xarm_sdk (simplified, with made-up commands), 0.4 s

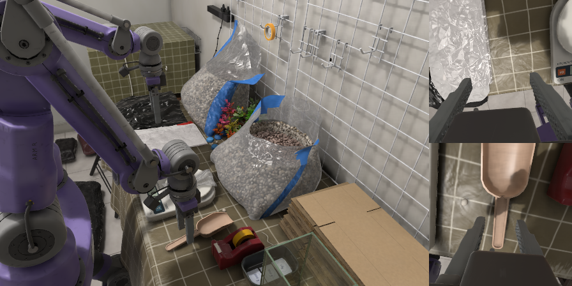R 257 -154 39, 0 0 -100, 6 -100 0, 42. L 317 231 189, 0 1 -100, -16 -99 -1, 80. Camera 73 -692 704, 37 74 -56, 89 -45 0
right.set_servo_cartesian([257.4, -153.8, 38.9, 179.9, -0.1, 3.5])
right.set_gripper_position(450)
left.set_servo_cartesian([317.4, 231.3, 188.9, -179.6, 0.2, -9.4])
left.set_gripper_position(849)

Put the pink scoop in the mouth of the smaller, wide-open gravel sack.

right.set_servo_cartesian([259.3, -152.6, 12.8, 179.9, -0.1, 3.0])
left.set_servo_cartesian([317.7, 231.3, 188.8, -179.6, 0.2, -9.4])
